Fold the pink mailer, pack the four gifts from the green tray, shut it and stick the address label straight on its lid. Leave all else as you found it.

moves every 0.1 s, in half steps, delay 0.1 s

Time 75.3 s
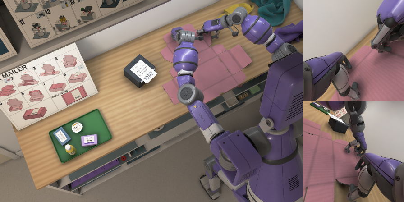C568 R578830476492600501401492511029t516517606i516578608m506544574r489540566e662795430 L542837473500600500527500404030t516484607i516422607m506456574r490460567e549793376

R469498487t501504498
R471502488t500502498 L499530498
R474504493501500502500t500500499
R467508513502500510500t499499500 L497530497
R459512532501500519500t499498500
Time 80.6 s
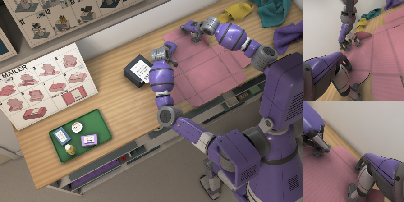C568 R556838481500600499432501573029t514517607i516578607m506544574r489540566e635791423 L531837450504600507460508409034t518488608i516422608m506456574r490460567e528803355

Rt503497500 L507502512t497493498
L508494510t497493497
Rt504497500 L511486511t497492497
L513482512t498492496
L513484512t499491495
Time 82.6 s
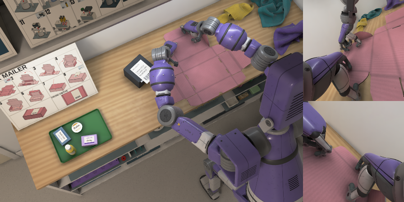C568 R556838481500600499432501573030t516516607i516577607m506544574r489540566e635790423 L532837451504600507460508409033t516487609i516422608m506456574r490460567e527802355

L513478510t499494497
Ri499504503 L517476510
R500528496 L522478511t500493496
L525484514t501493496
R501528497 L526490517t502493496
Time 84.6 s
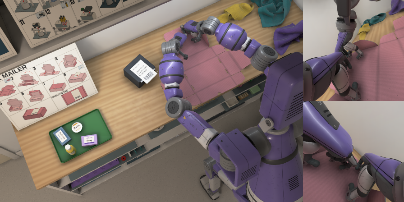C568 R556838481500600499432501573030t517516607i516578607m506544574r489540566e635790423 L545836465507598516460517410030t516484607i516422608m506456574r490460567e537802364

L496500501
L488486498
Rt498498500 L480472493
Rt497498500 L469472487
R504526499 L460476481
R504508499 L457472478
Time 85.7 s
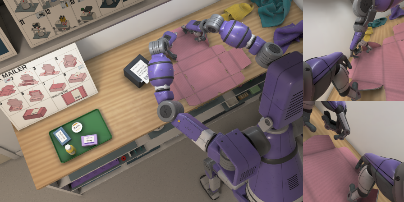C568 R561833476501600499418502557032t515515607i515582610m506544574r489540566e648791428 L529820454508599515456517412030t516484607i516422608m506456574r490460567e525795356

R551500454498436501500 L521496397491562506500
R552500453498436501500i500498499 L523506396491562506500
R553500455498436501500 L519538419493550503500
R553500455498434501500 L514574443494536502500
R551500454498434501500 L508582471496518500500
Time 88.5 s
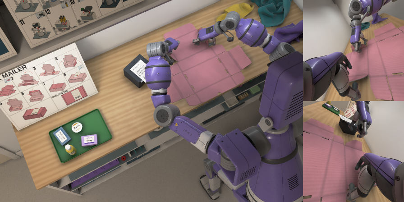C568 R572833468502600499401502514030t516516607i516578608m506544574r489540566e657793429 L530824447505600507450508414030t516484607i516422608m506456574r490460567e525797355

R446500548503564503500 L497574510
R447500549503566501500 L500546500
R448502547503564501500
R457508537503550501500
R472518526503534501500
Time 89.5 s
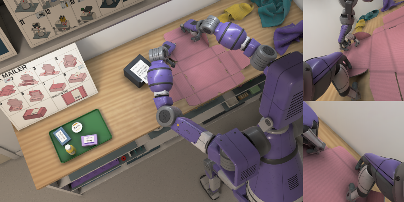C568 R556838483500600500433500574030t516516607i516578608m506544574r489540566e634789422 L529836449503600508456508411030t516484607i516422608m506456574r490460567e527802354

R502528499 L499502503
hold
hold
L501506508499500498500
L503508514501500497500
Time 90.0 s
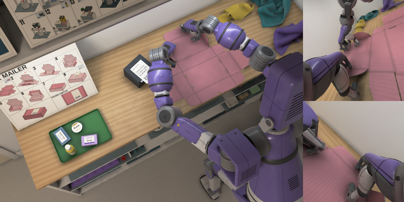C568 R556838482501600499433502574030t516516607i516578607m506544574r489540566e632789422 L529836449503600508456508411030t516484607i516422608m506456574r490460566e527802355

L506508519
Ri500499502 L506506521
L509502522
L506500521
L495496526509500496500
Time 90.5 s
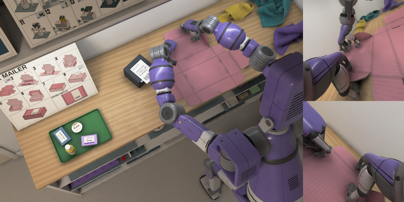C568 R556838482501600499433502574030t516516607i516578607m506544574r489540566e632789422 L532837454504600508456509411030t516484607i516422608m506456574r490460567e530801359

L485490527516500491500
Ri500499502 L494482522510500494500
L509476516
L519478514
L521484515
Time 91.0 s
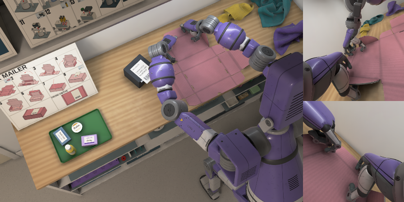C568 R556838483501600499433501574030t516516607i516578607m506544574r489540566e632789422 L532832459508598516456517412030t516484607i516422608m506456574r490460567e532799362

Ri500500503 L523488514
Rt501500500 L523492514
L521496515r501501499
L521502515t502498499
L526508517
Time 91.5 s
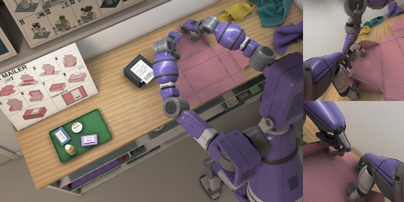C568 R556838483501600499433501574030t516516607i516577607m506544574r489540566e632789422 L537829462508598516456517412032t514486608i516422608m506456574r490460566e534798364

L529516519
L524524516
Rt500501500 L518528512
Ri499501503 L513526510r499499501
L507524508t501500500
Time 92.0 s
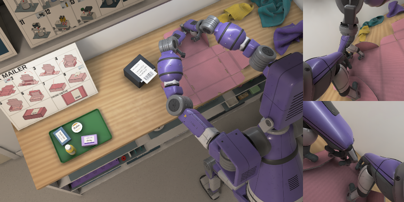C568 R556838483500600499433501574030t516516607i516577607m506544574r489540566e632789422 L544834466508598515456517412029t516483607i516422608m506456574r491460565e538800367

hold
hold
L491492499
L483478494t501501500
L469472487e474486484
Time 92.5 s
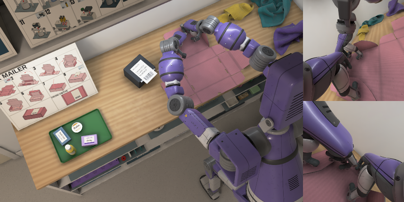C568 R556838483500600499433501574029t516517607i516577607m506544574r489540566e633789422 L543833466508598515456517412029t517483607i516422608m506456574r490459566e537799366

R503526497i499502503 L458476482
R503508497t500499500 L453472480t500501500
R507488495497496497500 L455464479t499501500
R520476481497478497500 L454456477
R536470466499456498500i500500499e575502530 L458456470500504500500t499500500
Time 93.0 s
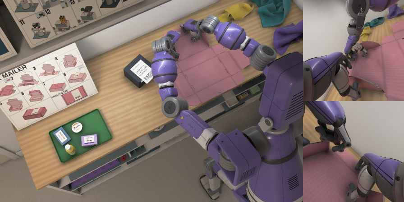C568 R556836482501600498431502572031t516516607i515579610m506544574r489540566e637789424 L532825460508598515456517412030t517484607i516422608m506456574r490459566e530795362

R548482457500444500500i501499498 L481472441497526503500
R552494451498438501500 L505486410493550505500
R549500450498436501500i500499499 L519498396493562505500
R552500451499436503500 L520506395493564505500
R553500451499436503500 L516538416493552505500
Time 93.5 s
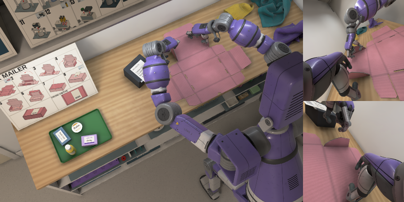C568 R569833470502600500404502528030t516516607i516578608m506544574r489540566e657794429 L531819440508599510428513432030t516484607i516422608m506456574r490459566e523796352

R553500451498436501500 L511572442493536503500e493530473
R552500451498434501500 L508584471496520500500e501532480
R548502453498438501500 L503568490
R539512463498452501500 L502538499
R526518474498466501500 L502514499
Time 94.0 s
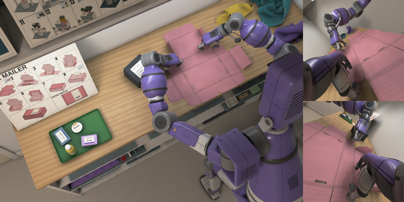C568 R582833458500600501404500472030t516516607i516578608m506544574r489540566e667797429 L533835429508600505414510450030t516484607i516422608m506456574r490459566e523803348

R514522486497482499500
R503520497
R500522500499498498500
R502520499501500497500
R503522501502500495500
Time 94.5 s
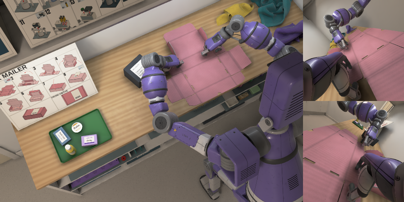C568 R585837455500600500408500461030t516516607i516578607m506544574r489540566e667799429 L533836429508600505414510450030t516484607i516422608m506456574r490459566e523803348

R503528501
hold
hold
L501512504498500501500
L504518505499498503500
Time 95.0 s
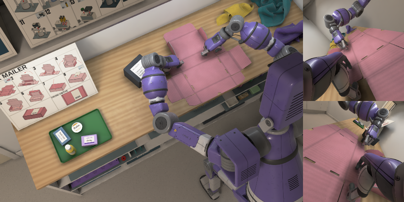C568 R585838455501600502408502461030t516516607i516578606m506544574r489540566e666799429 L533836429508600505414509450030t516484607i516422608m506456574r490459566e523804348

Ri500500502 L504514505
hold
R502528499 L507506508
R499528498 L516504513
Ri500500503 L515504511
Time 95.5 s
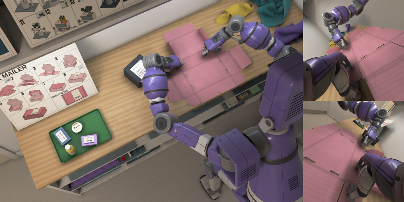C568 R585838455501600502408502461030t516516607i516578606m506544574r489540566e666799429 L535838429507600504414508449030t516484607i516422608m506456574r490459566e523804348

R499528498 L513506510
R499528498t499501500
L509504507t500497499
L509496507t500496499
Ri499502503 L509486507
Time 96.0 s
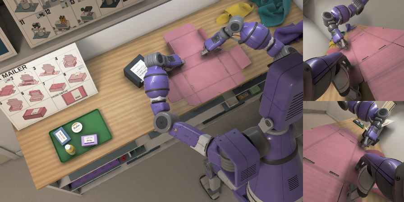C568 R584838455501600502408502461029t516516607i516576607m506544574r489540566e666799429 L536837430506600504414507449032t516487608i516422608m506456574r490459566e524804349

Ri499503503 L512476508t499495498
L514472509t499494497
Ri499504504 L515478511t499493497
Ri499505504 L513488510
R504528500 L496512500499502498500t499493496
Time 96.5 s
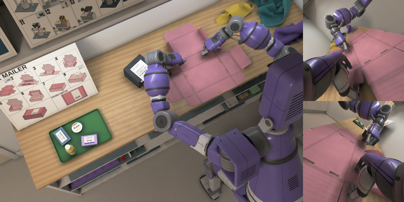C568 R584838455501600502408502461029t516516607i516576607m506544574r489540566e666799429 L536831430506600504415508449032t517486608i516422608m506456574r490459566e523802350

R507528501i499506504 L482534492t499493496
L484540493
Ri499506504 L496528500t499498498
Rt500499500 L504516505t499500499
L507504508t499501500
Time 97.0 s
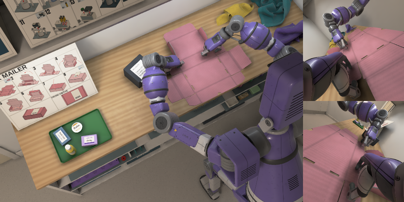C568 R585838455500600501408501461028t516517607i516577607m506544574r489540566e666799429 L534838429507600504414508449025t516480605i516422608m506456574r490459566e523805348

Ri499506504 L513502510t499502500
R502528499 L516502513i500499500
Rt500498500 L516502513t499501500
R499528498 L515500511
Rt500498501i498507505 L513492510
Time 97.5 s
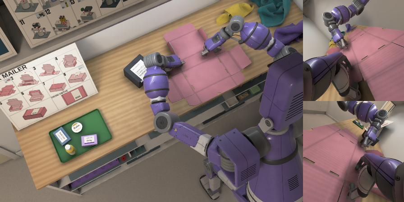C568 R584838455500600501408501461028t516517607i516576607m506544574r489540566e666799429 L535837430507600504414508449031t516485607i516422608m506456574r490459566e524804349

Ri498508505 L513482510
Ri498509504 L515472511t499496498
L520466513t499495497
R504528499t500499500i498510504e502502499 L526466517t499494497
Ri498511504 L532470520t499494496
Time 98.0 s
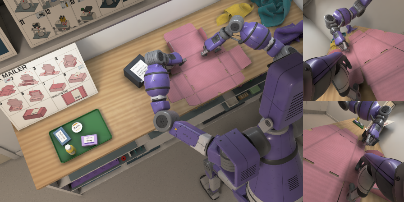C568 R584838455501600501408501461029t516516607i516575607m506544574r489540566e666799429 L537831431507600504414508449033t516487608i516422608m506456574r490459566e524801351

Ri498511504 L537478522t499493496
R504528500i498511504 L526478517t500501500
Rt501498500 L526482517
L529486519t501504502
R504528500t501497500i498511504 L532492520e508492514
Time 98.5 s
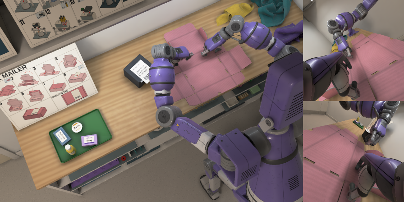C568 R585838455500600501408501461028t516517607i516577607m506544574r489540566e667799429 L546825435507600504414508450028t515482606i516422608m506456574r490459566e527800356

R504528500 L530498520502500499500
L526512517505500491500
L526526517509500484500
Rt501496500 L529532519
L530530520
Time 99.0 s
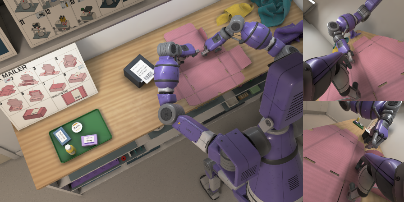C568 R585838455500600501408500461028t516517607i516578607m506544574r489540566e667799429 L554827440514599508415516450030t516484607i516422608m506456574r490459566e530803357

Rt501495501 L528530517
L523534514
L513532510
R503528501 L507526508
L506520504
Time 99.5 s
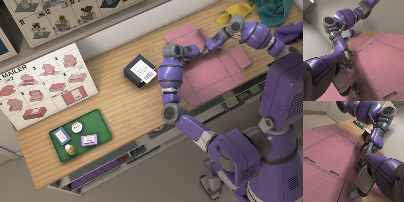C568 R585838455500600501408501461029t516517607i516578607m506544574r489540566e667799429 L559834443514599509415517450028t516484607i516425607m506456574r490459566e533806359

Rt501494500 L508514503
Ri498510504 Li500496501
Rt502493500 Li499495501
L505506502
L497486499i499494501
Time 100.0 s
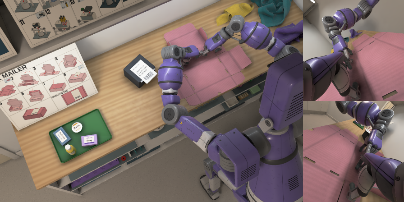C568 R585837455500600501408501460029t516517607i516578608m506544574r489540566e667799429 L559835443516598509416518449028t516484607i516425607m506456574r490459566e533807358

L486466493i499494501
L465456484
R503526501 L447464476i500501500
R503508501 L441474472500500500500i501503500
R507488495t501494499 L444480473
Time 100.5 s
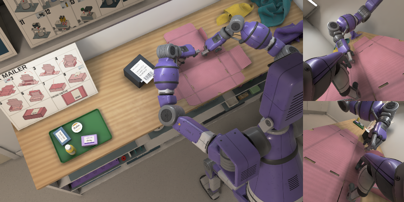C568 R585837455501600501408502460034t517513608i516579608m506544574r489540566e667798429 L550826438515599509415517450030t516484607i516421608m506456574r490459566e528803355

R521476461499498498500t500499499 L447474474e475478480
R540472422500496500500t499503499i500501501 L455464468
R556482398500494500500t499504499i501493497 L487470436497502503500
R561494389498492501500i502491496e590508483 L522486399496502506500
R561498387496492501500i501493497e587504480 L537496382496502506500
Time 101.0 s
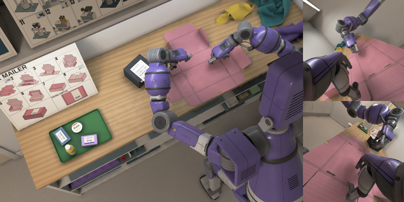C568 R596832436501600501410502457032t516515607i515581609m506544574r489540566e684800427 L544819423512599508414514450030t516484607i516422608m506456574r490459566e519802343

R559502388496492501500e579502477 L540498379495504504500
R548512410 L540498380495504504500
R533520442498496501500 L540506385495504504500
R517524472 L532540408
R504522490 L521570434496502501500e495512422
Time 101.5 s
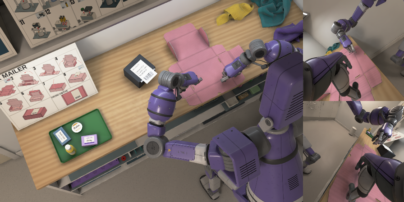C568 R607836416500600501412500453030t516516607i516578608m506544574r489540566e698801422 L554822393507600505413509452030t516484607i516422608m506456574r490459566e512806317

R500522500499500498500 L511580463
R501520502500500496500 L504570488
R503522501 L502544499
R503526501500500496500
L499502503
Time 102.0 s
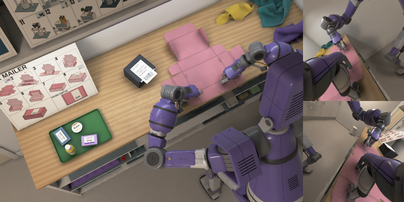C568 R607838416502600502412502453030t516516607i516579606m506544574r489540566e698802422 L555836388507600504412508453030t516484607i516422608m506456574r490459566e513809309

R503526501
Rt499500500i500499502
hold
Ri500499503
hold
R503514501t499499500i500498503 L499484503
R503494501 L499454503
R492478523i500498503 L492430518
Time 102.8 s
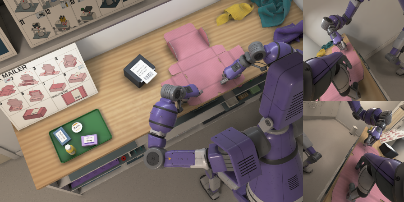C568 R607837416502600501412503453030t516516607i516578608m506544574r489540566e698801422 L555831388507600504412508452030t516484607i516422608m506456574r490459566e513808310

R470470559500502500500 L478418543
R448474592499506503500i500501499 L461434574499498498500
R439490606499508503500 L446470601
R441498610501508502500t501500500e421488523 L438496615500498500500
R438500613501508502500e413482520 L437502622501496502500
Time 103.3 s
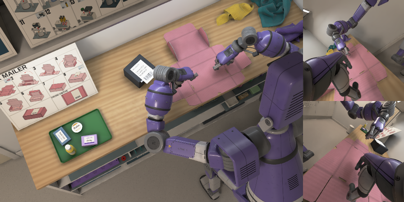C568 R594833439501600500410501457030t516516607i516578608m506544574r489540566e681800428 L544818409509600503413509452030t516484607i516422608m506456574r490459566e515803333

R446506597501506502500 L444522608501496502500
R460516572503504501500 L454556590
R477524544503504501500 L467580558
R490522519 L486582525
R500520504 L496564506
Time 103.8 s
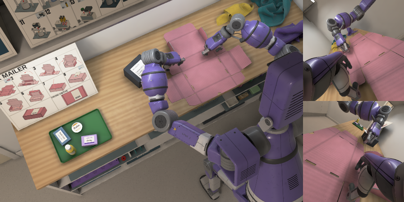C568 R585837455500600499408500461030t516516607i516578608m506544574r489540566e666798429 L534832429509600503414509450030t516484607i516422608m506456574r490459566e523802349

R502520499504500499500 L499532498
R502520499503500497500
R503526501500500496500
R503528501500500496500 L499504503
hold
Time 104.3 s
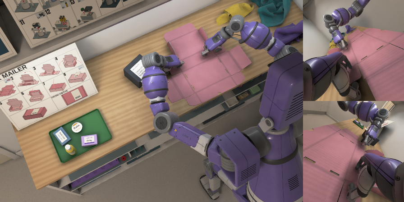C568 R585838455501600501408502461030t516516607i516578607m506544574r489540566e666799429 L534836428508600504414509450030t516484607i516422608m506456574r490459566e523804348

Rt499500500
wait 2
L501508504500498500500
Ri500499502 L502516506
L502514506
L502506506
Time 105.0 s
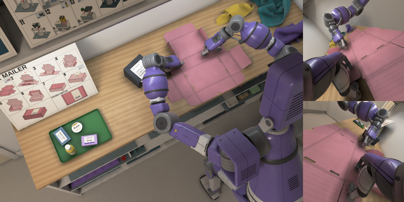C568 R585838455501600502408502461030t516516607i516578606m506544574r489540566e666799429 L534837429507600504414509449030t516484607i516422608m506456574r490459566e524805348

R502528499i500499503 L509504507i499500499
R499528498 L515504511t499500500
L513504512
R499528498t499500500i499500503 L511504511
L510504509
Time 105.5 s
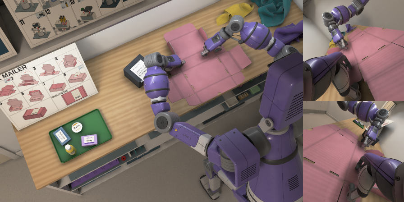C568 R585838455501600502408502461029t516516607i516576607m506544574r489540566e666799429 L536837430507600504414508449032t517486608i516422607m506456574r490459566e524805349

Ri499502503 Lt499497499
Ri499503503 L509496507e497494499
L509484507t498496498
Rt499501500i499504503 L510474509t499495498
L513474510
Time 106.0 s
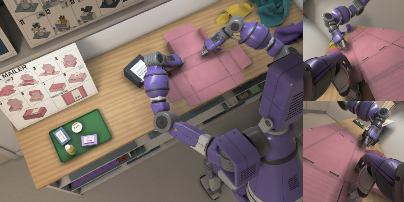C568 R584838455501600502408502461029t516516607i516576607m506544574r489540566e666799429 L536835430507600504414508449032t516486607i516422607m506456574r490459566e523803349

Ri499505504 L515480511
L510492509t499496498
R504528500i499506504 L493516499
R507528501 L478536489
L482540492t499498499
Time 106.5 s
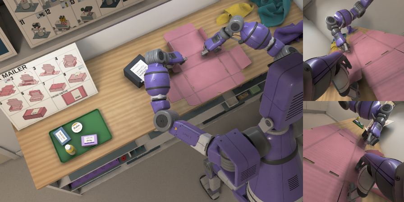C568 R585838455501600501408501461028t516517607i516577607m506544574r489540566e666799429 L536833430507600504414508449028t516482606i516422607m506456574r490459566e523803349

R505528502t500499500i499506504 L494530500t499500500
L502514506t500502501
L505504507t501503501
R503528501t500498501 L510502509t501503501i500500501
R502528499 L513502510
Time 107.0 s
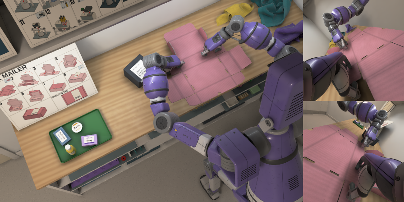C568 R585838455500600501408501461028t516517606i516577607m506544574r489540566e666799429 L535838429507600504414509449029t516483607i516422607m506456574r490459566e524805349

R500528500t500498501i498506505 L513502510
R500528500i498507505 L510500509
L510492509
R502528499t500499500i498509504 L510482509t500497499
L514472509t500496499
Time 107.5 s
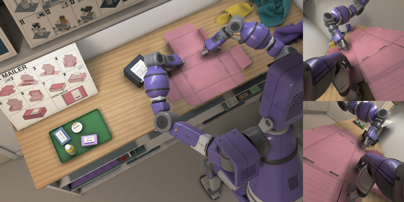C568 R584838455501600501408501461029t516516607i516576607m506544574r489540566e666799429 L536836430507600504414508449033t516487608i516422608m506456574r490459566e524804350

Ri498510504 L518468512
L523470514t499495498
Ri498511504 L526472516t499495498
R503528501 L531478518t499495498
R504528500i498512504 L532484520t499496499
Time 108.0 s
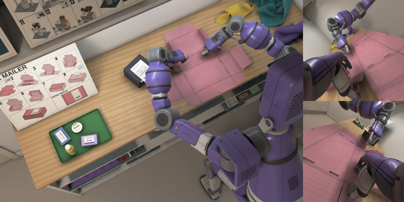C568 R585838455501600501408501461029t516516607i516576607m506544574r489540566e666799429 L540827433507600504414508449029t516483607i516422608m506456574r490459566e525801353

L530484520
R504528500 L530486520t499500500
Ri498511504 L532490520t500501500
R505528502t500497500 L532498520501500497500
L529512519505500491500t501501500e507510501
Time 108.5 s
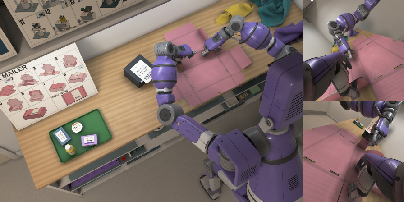C568 R585838455500600501408501461028t516518607i516578607m506544574r489540566e666799429 L549823437508600504414509449028t515482606i516422608m506456574r490459566e528800357

Rt501496500 L524526516509500486500
L526530517506500489500t501501500
Rt501495501 L532530520
L529532519t500502501
L524536516
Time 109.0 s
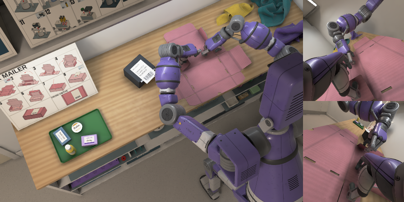C568 R585838455500600501408501460029t516517607i516578607m506544574r489540566e666799429 L557829442515598509415517450029t516483607i516422608m506456574r490459566e531804358

L515532511
Rt501494500 L509528507
Ri498510505 L506520504i500498500
hold
Li500496500
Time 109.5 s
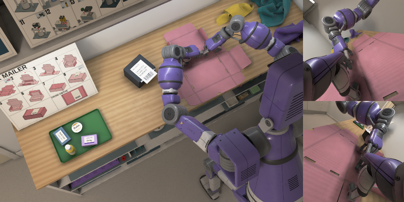C568 R585837455500600501408501460029t516516607i516578608m506544574r489540566e667799429 L560834443516598510415518450029t516484607i516425607m506456574r490459566e533807359

Lt500500499i499495500
L503508503
Ri498510504 L496488500i499495501
L484468493i499495501
L463456483
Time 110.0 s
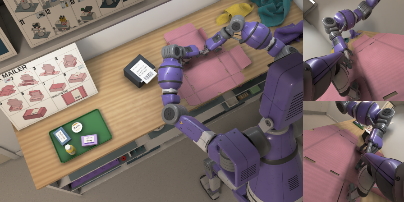C568 R585837455500600501408500460030t516516607i516578608m506544574r489540566e667799429 L559831443515598509415518450030t516484607i516420608m506456574r490459566e532805358

R503526501i498510503 L447464474i500501500
R503508501 L439474473i500502500
R506488493 L445482475
R520476460499498498500t500501499i498508503e539492501 L447474474i500501500
R540472423500496500500t500503499i500499500 L456464466i500501500
